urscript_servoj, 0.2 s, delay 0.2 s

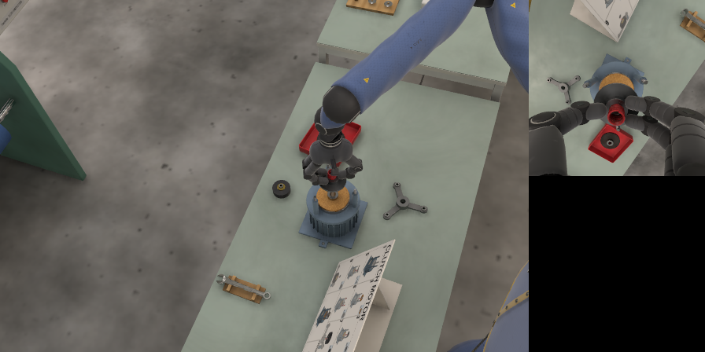R joints 123 27 -118 110 -69 23 137, 712 -89 238, 0 0 -100, 83 56 0, 26, tips 0 -27 159, 15 21 160, -15 23 161. Torso joints 626. Base. Camera 239 701 1700, 37 -40 -84, -83 -54 -11
servoj([2.1449, 0.4635, -2.0516, 1.9238, -1.2074, 0.4061, 2.3881])
rq_move(212)
set_thumb([0.000, -0.027, 0.159])
set_index([0.015, 0.021, 0.160])
set_middle([-0.015, 0.023, 0.161])
set_torso([0.626])
set_base([0.000, 0.000, 0.0000])

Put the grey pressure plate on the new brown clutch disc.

servoj([2.1444, 0.4619, -2.0643, 1.9302, -1.1918, 0.3983, 2.3949])
rq_move(236)
set_thumb([0.000, -0.009, 0.149])
set_index([0.015, 0.006, 0.153])
set_middle([-0.015, 0.007, 0.153])
set_base([0.000, 0.000, -0.0002])
